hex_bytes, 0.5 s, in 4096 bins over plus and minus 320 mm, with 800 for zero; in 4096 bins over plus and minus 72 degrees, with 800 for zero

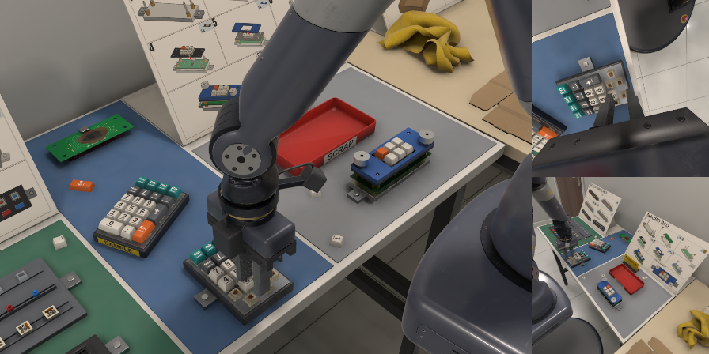R -17 624 514, 2 100 -3, 67 -3 -74, 24. Base. Camera 1477, 0 66 75, 100 0 0

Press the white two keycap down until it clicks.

80480A85E800800800C7A800800800
